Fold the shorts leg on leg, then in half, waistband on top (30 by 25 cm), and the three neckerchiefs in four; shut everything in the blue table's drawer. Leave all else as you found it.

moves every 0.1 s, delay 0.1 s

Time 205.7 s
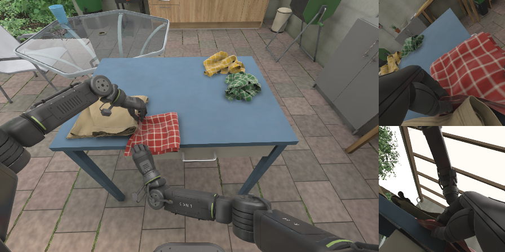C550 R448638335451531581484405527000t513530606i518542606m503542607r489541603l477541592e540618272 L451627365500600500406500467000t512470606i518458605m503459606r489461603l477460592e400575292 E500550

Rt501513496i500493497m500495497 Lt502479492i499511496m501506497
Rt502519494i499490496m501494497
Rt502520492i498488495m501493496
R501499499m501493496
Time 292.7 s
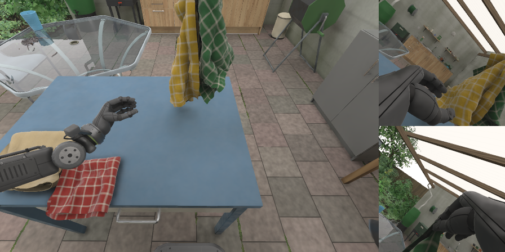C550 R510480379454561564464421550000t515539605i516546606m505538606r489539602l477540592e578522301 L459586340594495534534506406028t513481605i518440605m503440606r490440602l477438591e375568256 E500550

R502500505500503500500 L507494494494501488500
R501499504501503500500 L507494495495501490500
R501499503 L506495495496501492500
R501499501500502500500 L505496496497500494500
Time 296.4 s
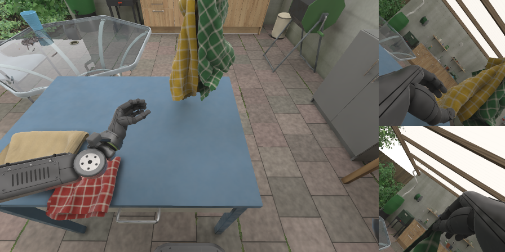C550 R510480380472561574478420556000t515539605i515547607m505538605r489539602l477540592e576518299 L468587340587492549550510414028t513481605i518440605m503440606r490440602l477438591e380576264 E500550

R498499495501514500500 L515507500506489509500
R498499494501514500500 L515508500507489509500
R498499495501514501500 L516508501507488509500
R498499495501514500500 L516508501507488509500e521519520
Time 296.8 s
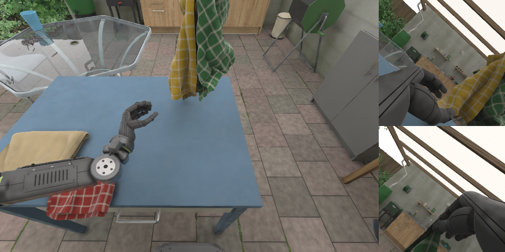C550 R509480379484560578487420558000t515539605i515547607m505538605r489539602l477540592e573516299 L472590341580496560559521422028t513481605i518440605m503440606r490440602l477438591e385583269 E500550

R498499495501514500500 L516508501507488509500e522519519
R498499495500514500500 L516507501507489509500e522522514
R498499495500514500500m499496498 L516507501506489508500e523528507
R498499495500513500500 L515507501506490508500e523530502
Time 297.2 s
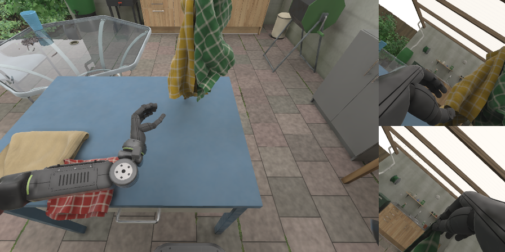C550 R509480378496560580497420559000t515539605i515547607m504537605r489539602l477540592e568513299 L477593342572499570566534433028t513481605i518440605m503440606r490440602l477438591e392590274 E500550

R498499496501512500500 L514507500506490507500e523530499
R498500496501511500500 L513507500506490507500e523529498
R498500497501511500500e485491497 L512506500505491507500e522526497
R498499496501510500500 L511506501504492506500e520522498
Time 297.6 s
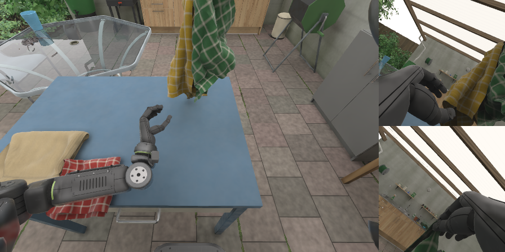C550 R508480378507559581505419559000t515539605i515547606m503536605r489539602l477540592e564511298 L481596342564500577570543443028t513481605i518440605m503440606r490440602l477438591e400600274 E500550

R499498496501509500500e488489494 L510505501504493505500e518518498
R499499496500507500500e490491495 L508504500503494504500e515515498
R500499498500505500500e493493496 L506502499502496503500e510510498
hold
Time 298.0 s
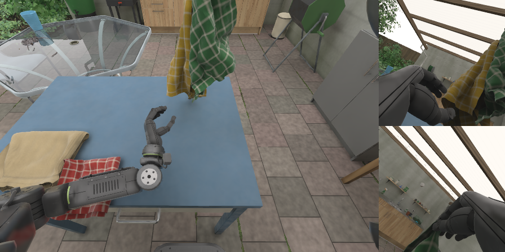C550 R508480377514558580510419558000t515539605i515547606m503536605r489539602l477540592e560508296 L484597343558500582571549450028t513481605i518440605m503440606r490440602l477438591e405605273 E500550

L501500499
R501499498
hold
hold
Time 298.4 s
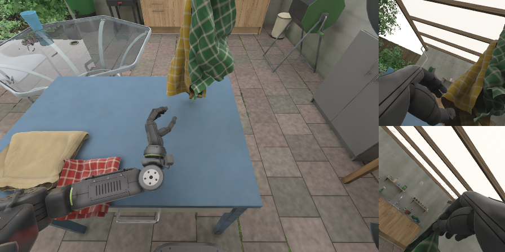C550 R508480377515558580511419558000t515539605i515547606m503536605r489539602l477540592e560507296 L484598343557500582571549450028t513481605i518440605m503440606r490440602l477438591e406605273 E500550

hold
hold
hold
hold
hold
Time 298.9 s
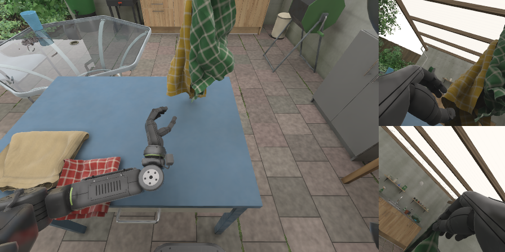C550 R508480377515558580510419558000t515539605i515547606m503536605r489539602l477540592e560507296 L484598343557500582571549450028t513481605i518440605m503440606r490440602l477438591e406605273 E500550

hold
L510499499501498499500e513511499
L520499500501496498500e527521497
L531500503501494496500e543531495
L536500506500493495500e554534492
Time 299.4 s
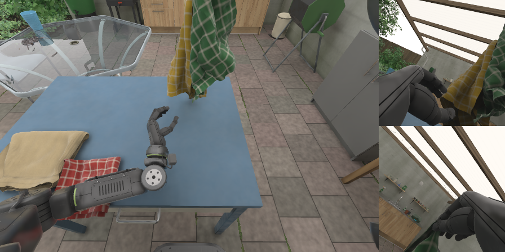C550 R508480377515558580510419558000t515539605i515547606m503536605r489539602l477540592e560507296 L488597343555499583573549452028t513481605i518440605m503440606r490440602l477438591e413611272 E500550

L536500511500492495500e561533491
L533499516500491495500e563527491
L528499522501492495500e558519495
L523499527500494496500e550510500
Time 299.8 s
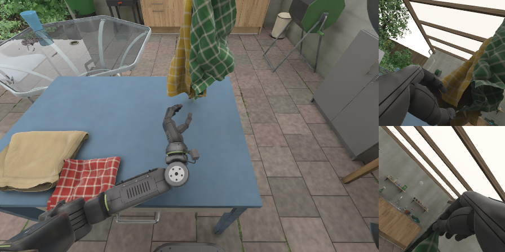C550 R508480377515559580511419558000t515539605i515547606m503536605r489539602l477540592e559507296 L499597348547495588580544459028t513481605i518440605m503440606r490440602l477438591e432620269 E500550

L516498531e537501508
L511498532
L506498523
L502498512
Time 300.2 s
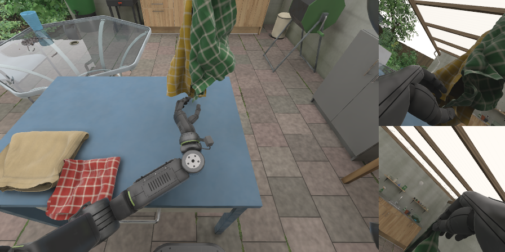C550 R508480377515558580511419558000t515539605i515547606m503536605r489539602l477540592e559507296 L504597358543494590583542463028t513481605i518440605m503440606r490440602l477438591e442620272 E500550

hold
hold
hold
hold
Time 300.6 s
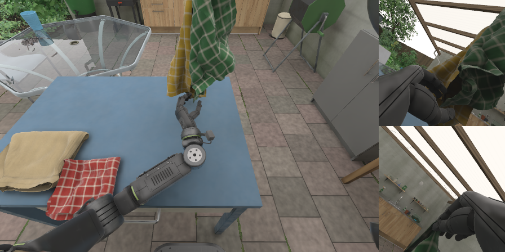C550 R508480377515558580511419558000t515539605i515547606m503536605r489539602l477540592e560507296 L504597360544494590583542463028t513481605i518440605m503440606r490440602l477438591e443620273 E500550

hold
hold
hold
L499499499
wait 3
L500500499t500496500i500503500m500504500r500503500l500503500
Lt500494500i500505500m500506500r500505500l500505500
L500500500i500505500m500506500r500505500l500505500
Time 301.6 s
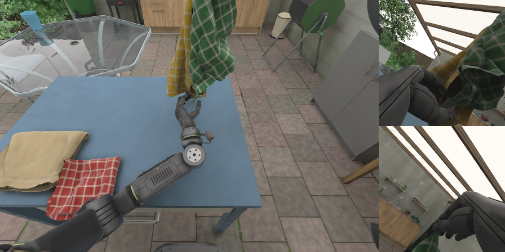C550 R508480377515558580511419558000t515539605i515547606m503536605r489539602l477540592e560507296 L504597360544494590583542463022t513478605i518443605m503444606r490443602l477441591e443620273 E500550

Lt500495500i500505500m500506500r500505500l500505500
Lt500495500i500505500m500506500r500505500l500505500
Lt500495500i500505500m500506500r500505500l500504500
Lt500495500i500506500m500506500r500505500l500504500
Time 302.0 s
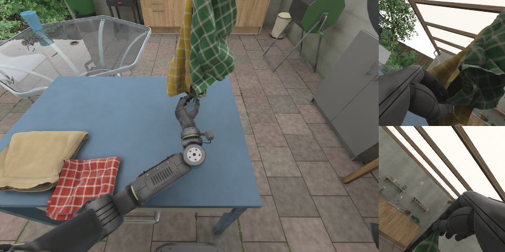C550 R508480377515558580511419558000t515539605i515547606m503536605r489539602l477540592e560507296 L504597360544494590583542463009t513472605i518449605m503451606r490449602l477447591e443620273 E500550

Lt500495500i500506500m500506500r500505500l500504500
Lt500495500i500506500m500506500r500505500l500504500
Lt500495499i500506499m500506499r500505500l500504500
Lt500494500i500506499m500506499r500505500l500504500
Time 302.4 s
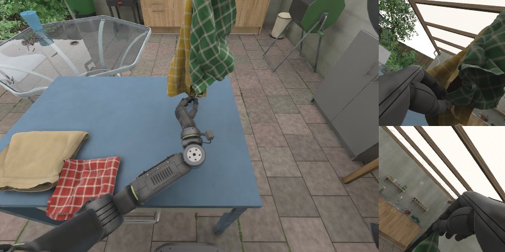C550 R508480377515558580511419558000t515539605i515547606m503536605r489539602l477540592e560507296 L504597360544494590583542463000t513467605i518456606m503458606r490455602l477452591e443620273 E500550

Li500506498r500505500l500504500
Lt500493499r500505500l500504500
Lt500492497i499504498l500506500
Lt500486495i499506498m501505498
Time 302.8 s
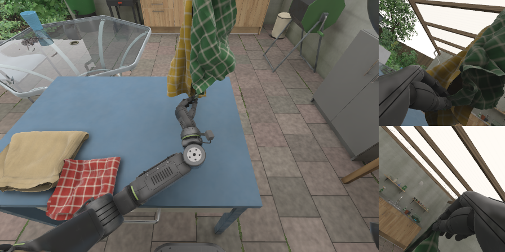C550 R508480377515558580511419558000t515539605i515547606m503536605r489539602l477540592e560507296 L504597360544494590583542463000t513466606i518457606m503460606r489461602l477456592e443620273 E500550

Lt501482493i499510497m501506497
Lt501482493i499510496
Lt501482493i498510496
hold
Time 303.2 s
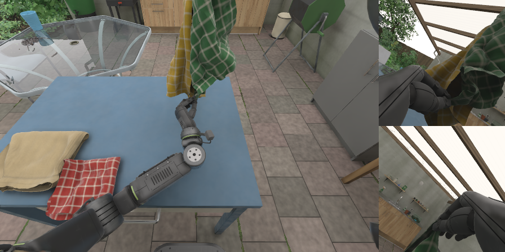C550 R508480377515558580511419558000t515539605i515547606m503536605r489539602l477540592e560507296 L504597360544494590583542463000t513464605i518458605m503461606r489462602l477460592e443620273 E500550

L500499500i499510496
hold
hold
L501499500t501482493
hold
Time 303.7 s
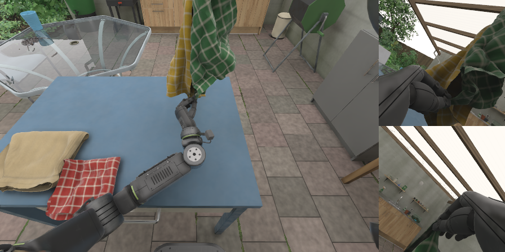C550 R508480377515558580511419558000t515539605i515547606m503536605r489539602l477540592e560507296 L504597361544494590583542463000t513464605i519459605m503461606r489462602l477460592e443620273 E500550

L500500500
L500500500
Lt501482493
L500499500
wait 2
